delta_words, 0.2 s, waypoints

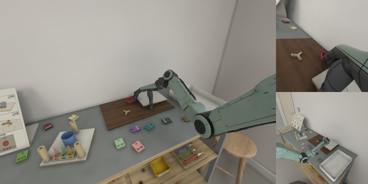R 7 464 722, -29 95 -13, -82 -17 55, 115, tips 18 -14 147, 27 125 149, 5 126 150, -15 128 145. Base. Camera 500, -2 46 89, 100 5 0

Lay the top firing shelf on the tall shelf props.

R right 5 down 2 away 6 tipaway 1 cw 6 tipleft 1 close 1t502502501i500499501m500501500r499498501 B500500500
